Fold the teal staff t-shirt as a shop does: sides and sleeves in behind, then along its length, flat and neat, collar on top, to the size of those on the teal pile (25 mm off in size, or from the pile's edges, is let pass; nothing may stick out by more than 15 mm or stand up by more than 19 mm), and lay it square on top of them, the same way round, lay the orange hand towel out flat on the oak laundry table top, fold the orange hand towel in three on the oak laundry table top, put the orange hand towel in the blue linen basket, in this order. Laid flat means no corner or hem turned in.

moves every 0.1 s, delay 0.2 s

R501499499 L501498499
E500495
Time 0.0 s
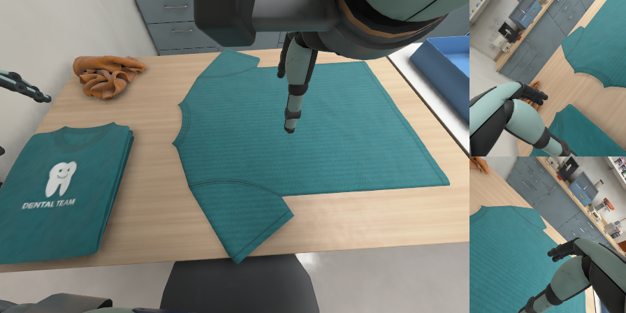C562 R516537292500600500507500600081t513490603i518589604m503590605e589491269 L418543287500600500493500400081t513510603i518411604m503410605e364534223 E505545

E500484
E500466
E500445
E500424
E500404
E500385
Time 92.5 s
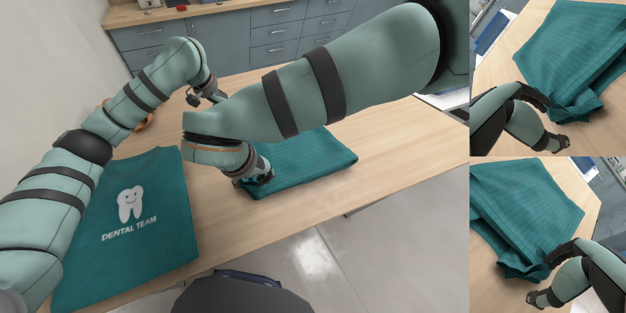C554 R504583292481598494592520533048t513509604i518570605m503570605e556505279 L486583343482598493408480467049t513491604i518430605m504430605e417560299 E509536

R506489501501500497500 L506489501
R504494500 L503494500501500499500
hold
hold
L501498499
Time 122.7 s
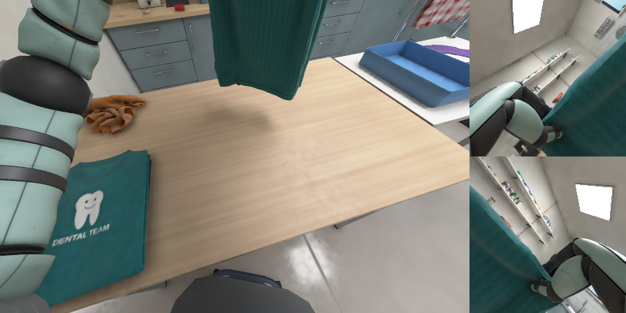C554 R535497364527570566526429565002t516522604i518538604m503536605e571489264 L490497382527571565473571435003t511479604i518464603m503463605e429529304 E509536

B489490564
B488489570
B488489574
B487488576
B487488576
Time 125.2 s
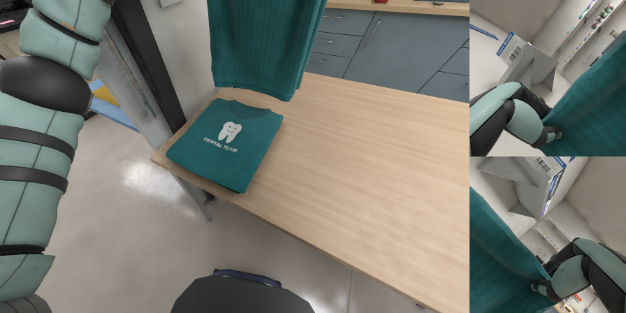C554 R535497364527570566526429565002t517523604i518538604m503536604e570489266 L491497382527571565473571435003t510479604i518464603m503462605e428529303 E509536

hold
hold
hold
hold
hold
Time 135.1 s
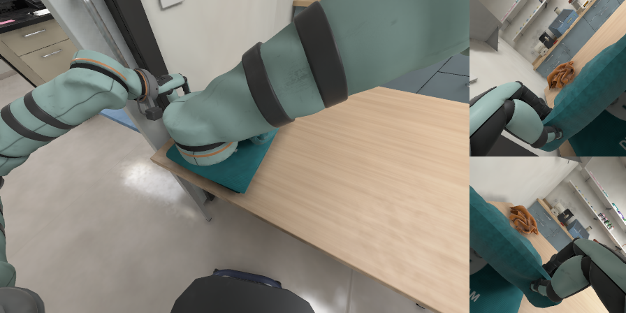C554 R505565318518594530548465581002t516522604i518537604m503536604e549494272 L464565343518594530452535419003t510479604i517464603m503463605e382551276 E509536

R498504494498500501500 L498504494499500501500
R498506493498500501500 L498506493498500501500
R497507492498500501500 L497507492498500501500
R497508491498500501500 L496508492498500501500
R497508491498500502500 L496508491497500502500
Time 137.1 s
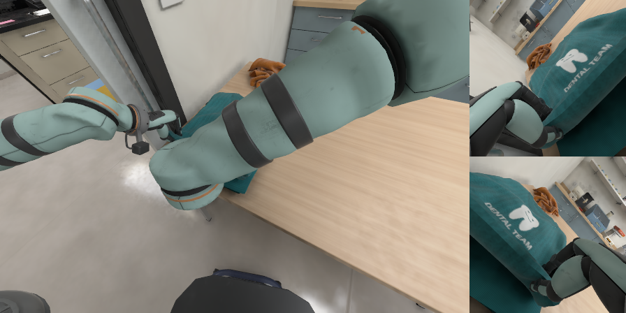C554 R496581302507599513550485585002t516522604i518537604m503536604e545504277 L454581327508599513449515415003t511480604i517465603m503463604e374544265 E509536

hold
hold
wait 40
Rt500529488i497485491m501495496 Lt505470490i498513493m501506496
Rt498515496i500501500m500509501 Lt503484496i500496500m500492500
Rt497495500i501523502m499525502 Lt502503500i501475504m500474503
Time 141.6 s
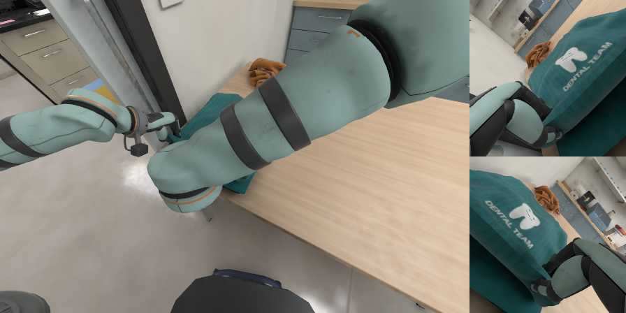C554 R495581301507599512550486585002t516522604i518537604m503536604e545504278 L454581326507599512449514415003t511480604i517465603m503463604e374544264 E509536

Rt496486500i501531501m500531501 Lt502513500i501467502m499470501
Rt497482500i499529499m501527499 Lt502517500i500469500m500474499
Rt498487500m501515499 Lt501512500i499483498m500486498
Rt499495500i499506500m500505500 Li499494499m500495499
Lt500501500
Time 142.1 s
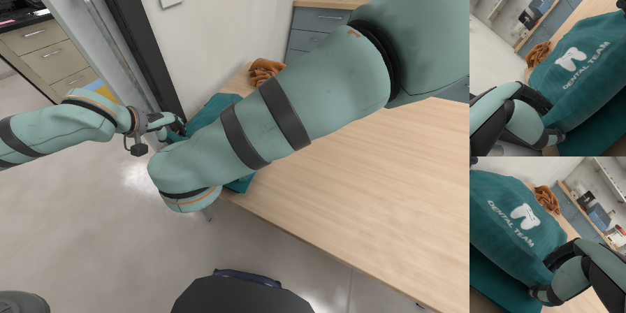C554 R495581301507599512550486585039t513513605i519564606m503565605e545504278 L454581326507599512449513415039t513487604i518435606m503435606e374544264 E509536

Rt500501500 Li500501500
Ri500499500 Lt500499500
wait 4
R500498498 L501498498
R499498497499500501500 L500498496499500501500
R498498495497500502500 L498498494497500502500
R498498492495500503500 L497498492495500503500
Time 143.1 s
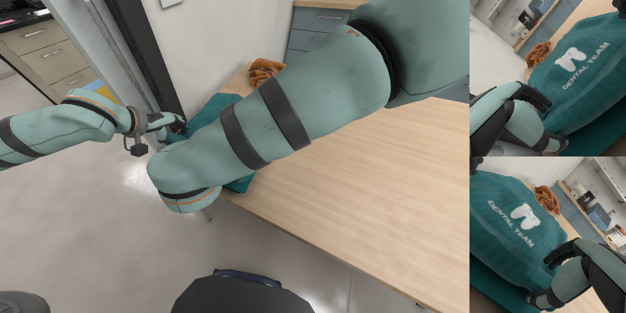C554 R495581301507599511550487585049t512508604i518570605m503570605e545504278 L454581326507599511449513415049t513491604i517430605m503430605e374544264 E509536

R497498491494500504500 L496497491494500503500
R496497491494500504500 L496497491494500503500
R496497490494500503500 L496497490494499504500
R495497488494499504500 L495496488494499504500
R495497487494499504500 L494496487493500504500
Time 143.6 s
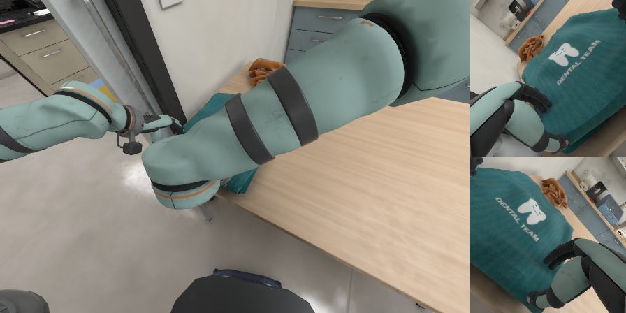C554 R493581297501600501551498586049t512509604i518570605m503570605e548506279 L451581321501600501449502414049t513491604i517430605m503430605e374541264 E509536

R495495487493500504500 L494495487493500504500
R495494488493500505500 L495494489493499504500
R497494491493499504500 L497493492494499504500
R499492495495499503500 L499491495495500503500
R500489498498499502500 L500488497497499502500
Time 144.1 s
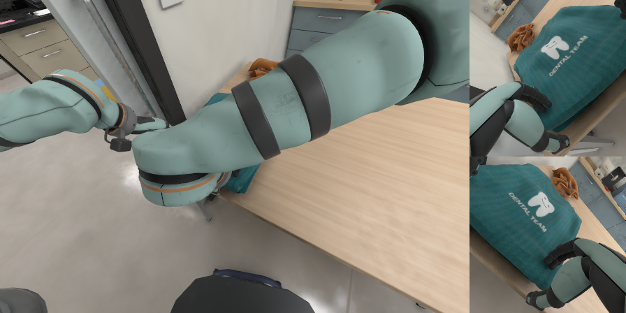C554 R490579290493599489549513586049t512509604i518570605m503570605e551507280 L448579315494599488451487414049t513491604i517430605m503430605e374536263 E509536

R501486499 L500485499
R501483500500498500500 L501483500500498500500
R501482501e505494497 L502482501
R502485501500499500500e505496498 L502484501500499500500
R506488502500499500500e507496498 L502489501
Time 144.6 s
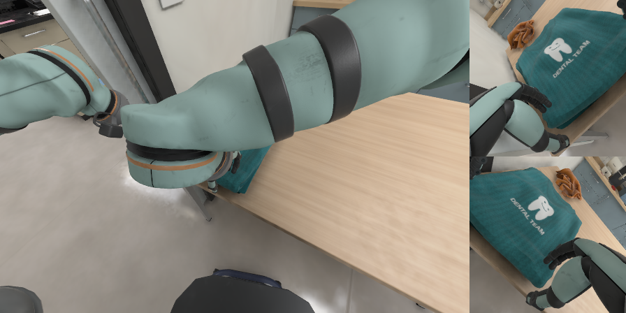C554 R489573289491598485547517587049t512509604i518570605m503570605e553505279 L447573314492598484453483414049t513491604i517430605m503430605e375534265 E509536

R514489501502498499500e513495497 L502493501501499500500
R522488501503497498500 L502494501502499500500
R530486501504495498500 L502494502502499499500
R535485502505494498500 L503492503502499499500
R537486502505495498500 L503492502502499499500
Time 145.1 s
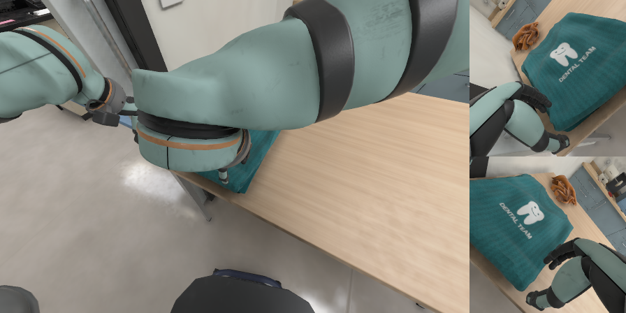C554 R497565291493599488543514589049t512509604i518570605m503570605e560501277 L448568315493599486454484412049t513491604i517430605m503430605e376533266 E509536

R537487502505495497500 L503492502503499499500
R536489502505495497500 L502492503503499499500
R536492502505495498500 L502492503502498499500
R537494503504495498500 L503492503502498499500
R537495503502495498500 L503492503503499499500
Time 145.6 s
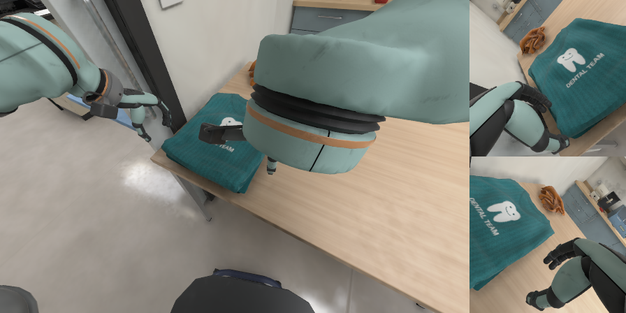C554 R517559294498600497534503594049t512509604i518570605m503570605e580496269 L449564318495599490456489411049t513491604i517430605m503430605e376533267 E509536

R537497503501495499500 L502492503503499499500
R538497503500496500500 L502491503502499499500
R538497503500496500500 L503491503502499499500
R538498504500496499500 L503492503503498499500
R538498504500496499500 L502492502503498499500
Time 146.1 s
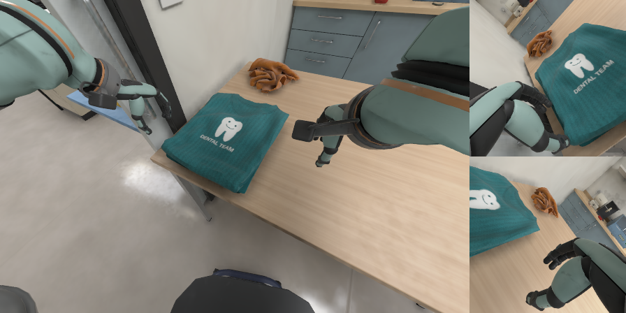C554 R537558296499600500525500597049t512509604i518570605m503570605e602499256 L450560320498600494458494409049t513491604i517430605m503430605e377533268 E509536

R537497503500496500500 L502492502502499499500
R538498503500496500500 L502493503502499499500
R535498504500496499500 L502494502502499499500
R528499503500497499500 L501495501502499500500
R519499501500498500500 L500496501
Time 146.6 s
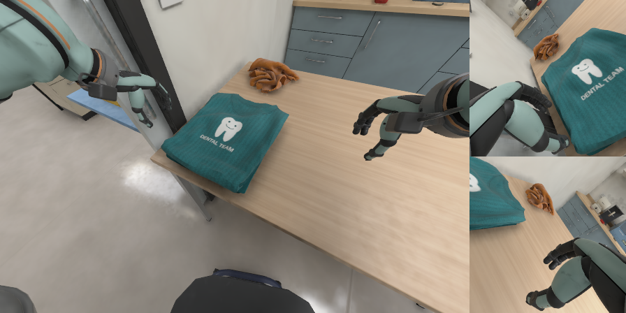C554 R558557299499600500516500599049t512509604i518570605m503570605e619508239 L451557323500600499460499408049t513491604i517430605m503430605e378533269 E509536

R508498500
hold
hold
hold
hold
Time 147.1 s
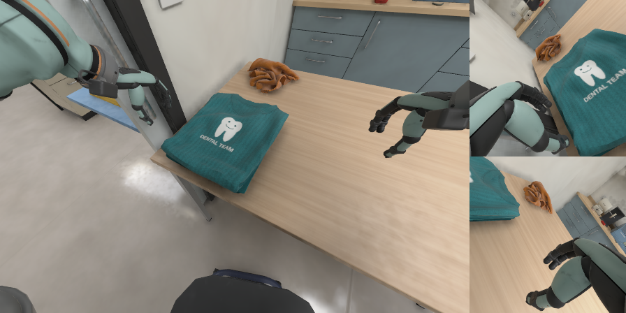C554 R565557300499600500514500599049t512509604i518570605m503570605e623511232 L451556323500600500461500408049t513491604i517430605m503430605e378533270 E509536

hold
hold
R499499500
hold
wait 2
B501499497
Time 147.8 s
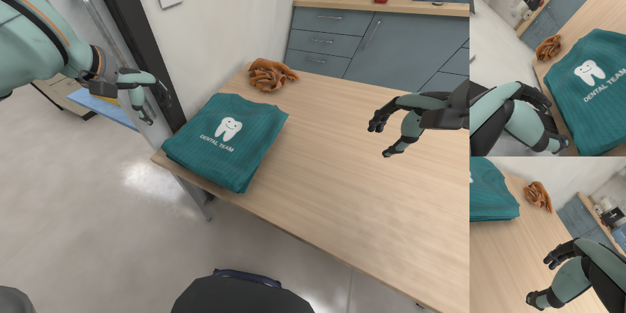C554 R565557300500600500514500599049t512509604i518570605m503570605e623511232 L451556323500600500461500408049t513491604i517430605m503430605e378533270 E509536

B506495485
B513489468
L504499501500500500500 B520483453
B524479443
B526476438
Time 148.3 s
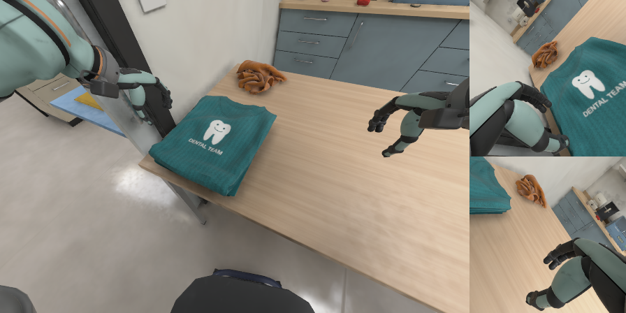C553 R565557301500600500514500599049t512509604i518570605m503570605e622511235 L452556324500600500461500408049t513491604i517430605m503430605e377533268 E509536

B525476438
B523479443
B519483453
B513489467
B506495484
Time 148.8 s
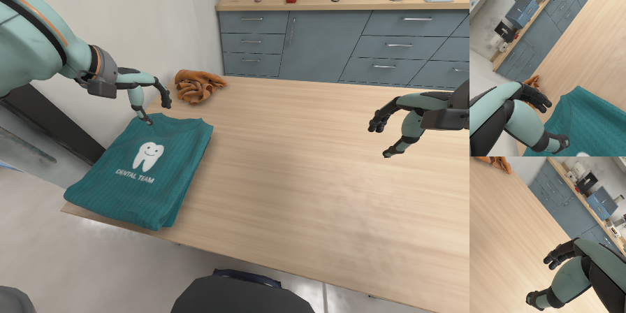C554 R564558300499600500514500599049t512509604i518570605m503570605e620511233 L451556323500600500461500408049t513491604i517430605m503430605e375532266 E509536

hold
hold
hold
hold
hold
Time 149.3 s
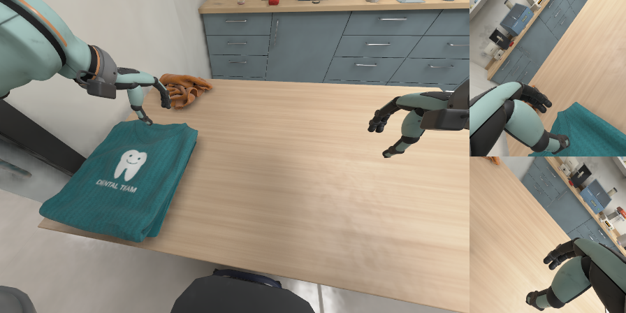C554 R565557300500600500514500599049t512509604i518570605m503570605e623511233 L452556323500600500461500408049t513491604i517430605m503430605e378532270 E509536

hold
hold
L496498505500499500500
L493499514500498500500
L490501524500497500500
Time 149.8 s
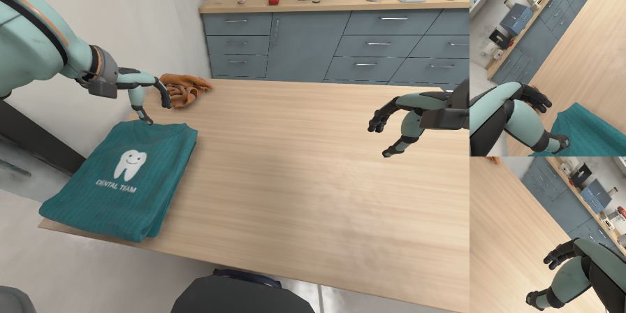C554 R565557300500600500514500599049t512509604i518570605m503570605e623511232 L451556324500600500461500408049t513491604i517430605m503430605e378533270 E509536

L487501531500496500500
L486502533501495500500
L486503533501495500500
L487504533501495501500
L488504533501495501500
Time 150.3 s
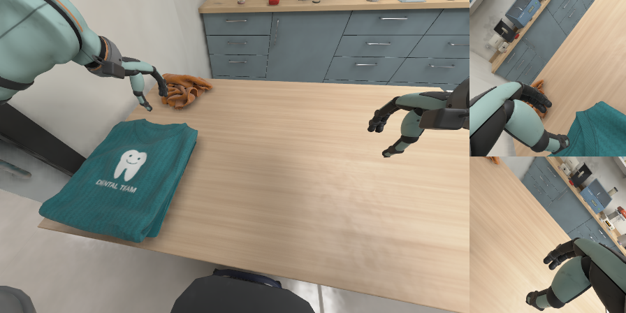C554 R565557300500600500514500599049t512509604i518570605m503570605e623511232 L445557339501600499468500405049t513491604i517430605m503430605e380536274 E509536

L490505532501495500500
L491507530501495500500
L492509529501495501500
L493512529501496501500
L494516529501497500500
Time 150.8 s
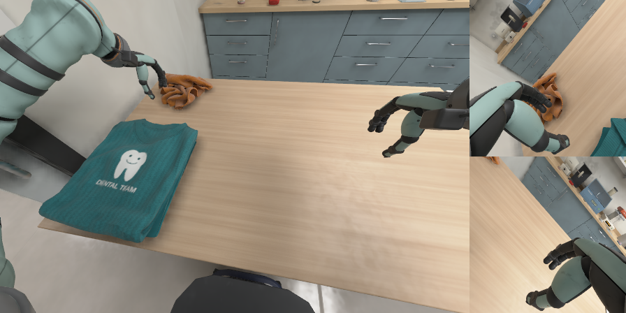C554 R565557300500600500514500599049t512509604i518570605m503570605e623511232 L438561358500600499477499403049t513491604i517430605m503430605e386541281 E509536

L494520528501497500500
L495523527501496500500
L496524525501496500500
L498520519
L499513512501499501500
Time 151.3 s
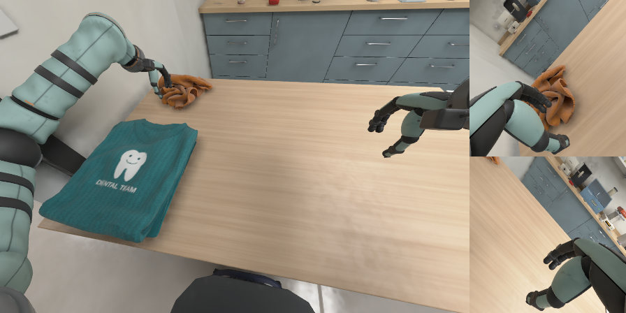C554 R565557300500600500514500599049t512509604i518570605m503570605e623511232 L435573374501600499483499401049t513491604i517430605m503430605e394548289 E509536

L499505505
L500500500501499500500
hold
R500499499 L500498499
hold
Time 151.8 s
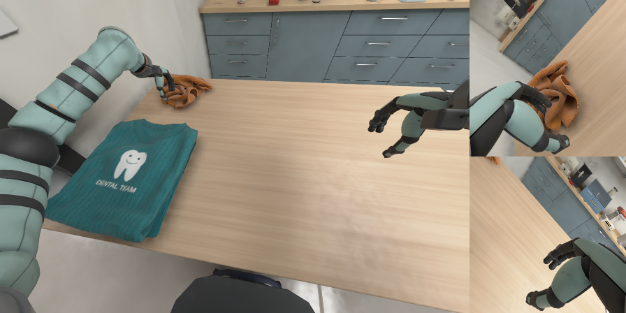C554 R565557300500600500514500599049t512509604i518570605m503570605e623511232 L434578379500600500485500401049t513491604i517430605m503430605e398552291 E509536

Le500492501
Le498482500
Le498478500
Le499478500
Le501480500
Le503480501
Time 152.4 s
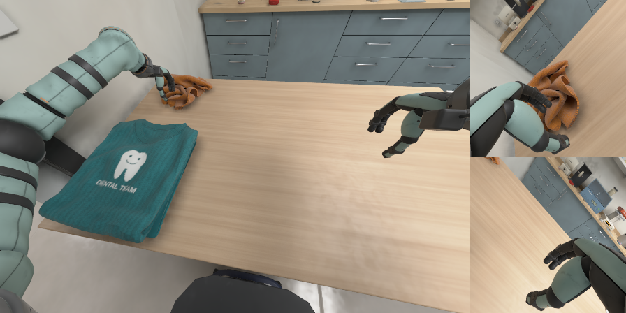C554 R565558300500600500514500599049t512509604i518570605m503570605e623511232 L434578379500600500485500401049t513491604i517430605m503430605e396545291 E509536

Le503482500
hold
hold
hold
L501501501501500500500t500495500i500505500m500504500
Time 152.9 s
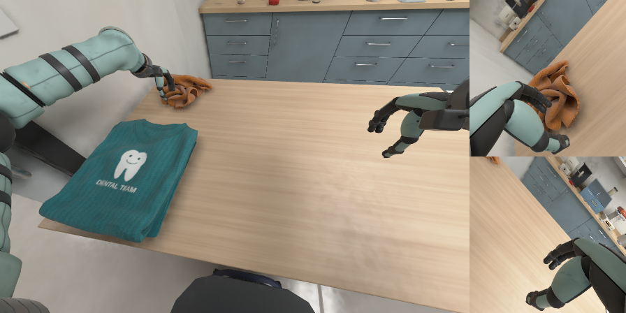C554 R565558300500600500514500599049t512509604i518570605m503570605e623511232 L434578379500600500485500401049t513491604i517430605m503430605e396535290 E509536

L501504503502500500500m500505500
L501506504503500500500t500495500i500505500
L502509505504500499500t500496500i500504500m500505500
L502510505505500499500t500496500i500504500m500504500
L502510504505500500500t500498500i500501500m500501500
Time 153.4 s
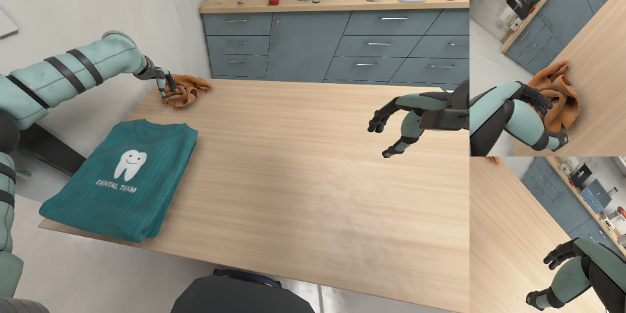C554 R565558300500600500514500599049t512509604i518570605m503570605e623511232 L435580381500600502485502401040t513487604i517435605m503434605e396537290 E509536

L501511503504500500500t500488498i500507499m500503499
L501511502503501499500t499500500i500500501m500499500
L501511500502500499500t500491499i500506500m500504500
L501511500502500500500t500504501i500498501m500501501
L501512500
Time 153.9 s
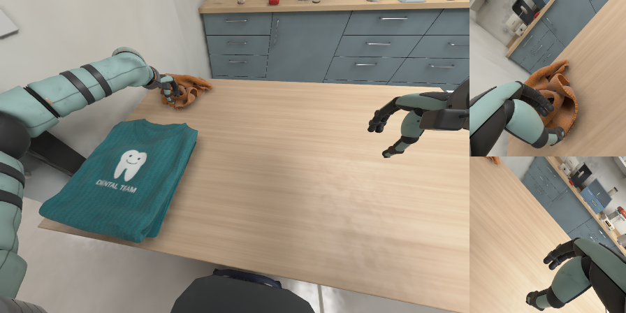C554 R565558300500600500514500599049t512509604i518570605m503570605e623511232 L436587384502599510485510402027t513479603i517440605m503438604e396541291 E509536

L500512500501500500500
L500509499e504503503
L500506499m500499500
L500502499
hold
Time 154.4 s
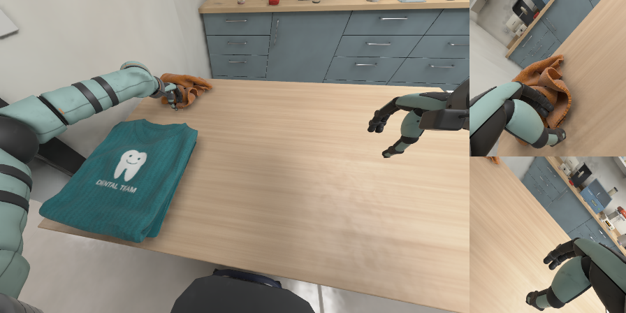C554 R565558300500600500514500599049t512509604i518570605m503570605e623511232 L436595384502599512485512402031t513482604i517439606m503439605e396544291 E509536

hold
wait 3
L500499500
hold
hold
Lm500499501
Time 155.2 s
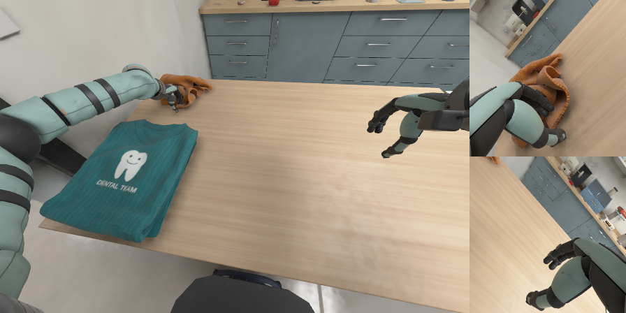C554 R565558300500600500514500599049t512509604i518570605m503570605e623511233 L436596385502599512485512402031t513483604i517439606m503439605e397544291 E509536

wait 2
L500501499
L500502499
L500502499m500498500
L501502499
hold
L500501499
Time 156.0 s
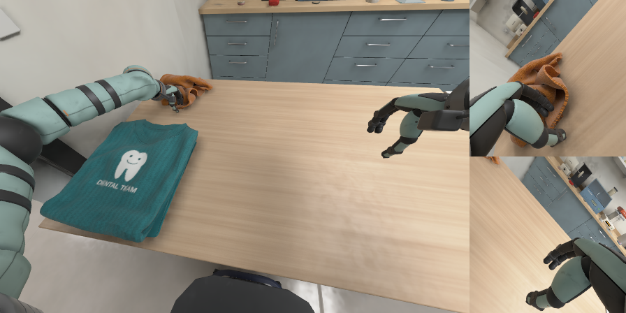C554 R565558300500600500514500599049t512509604i518570605m503570605e623511233 L436597385502599512485513402031t513483604i517439606m503439605e397545292 E509536

L500502499i501500500
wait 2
L500502500m501499501
Li500500499
hold
L501503499t499500500
Li500499500
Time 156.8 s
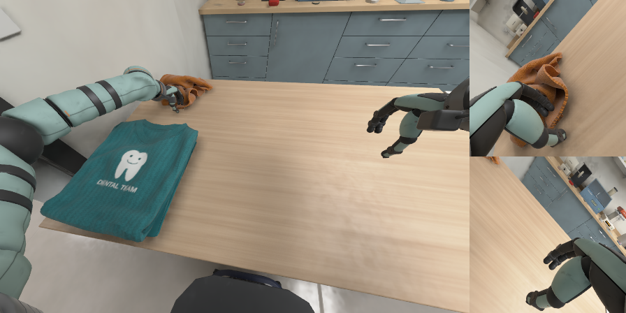C553 R565558301499600500514500599049t512509604i518570605m503570605e623511233 L436597385502599513485513402031t513483604i518439605m504439605e397545292 E509536

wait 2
Lt500495500i500503501m500504501
L500502499
Li500504500m500504500
Lt500496500i500506500m500505500
Lt500496500i500506500m500505500
Lt500496500
